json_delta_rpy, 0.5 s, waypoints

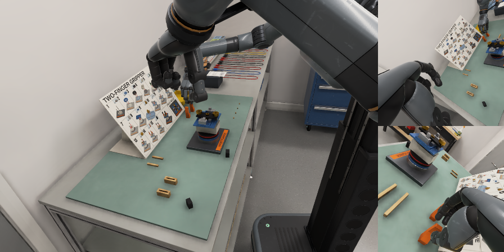R 542 -393 84, 1 4 -100, 28 96 4, 22, tips 17 28 123, 25 66 125, 6 67 125, -13 40 67. L 483 316 463, 0 0 -100, -70 71 0, 32, tips 17 -13 109, 27 -79 110, 6 -44 75, -13 -40 67. Base. Camera 425 713 660, 11 -83 -55, -99 -7 -9

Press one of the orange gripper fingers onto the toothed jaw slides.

{"right": {"position": {"x": 0.1, "y": -0.3, "z": -11.6}, "rotation": {"roll": -0.2, "pitch": -0.1, "yaw": 0.0}, "grip": 0.19, "thumb": {"thumb_x": 0.0, "thumb_y": 2.0, "thumb_z": 0.0}, "index": {"index_x": 0.0, "index_y": -4.0, "index_z": 0.0}, "middle": {"middle_x": 0.0, "middle_y": -3.0, "middle_z": 0.0}, "ring": {"ring_x": -0.3, "ring_y": 0.3, "ring_z": -0.9}}, "left": {"position": {"x": -0.7, "y": 0.3, "z": 0.5}, "thumb": {"thumb_x": 0.0, "thumb_y": 0.6, "thumb_z": 0.4}, "index": {"index_x": 0.2, "index_y": 0.1, "index_z": 0.1}, "middle": {"middle_x": 0.0, "middle_y": 0.0, "middle_z": 0.1}, "ring": {"ring_x": -0.2, "ring_y": 0.0, "ring_z": 0.1}}, "base": {"forward": 0.0, "left": -0.3, "turn_left": 0.0}}
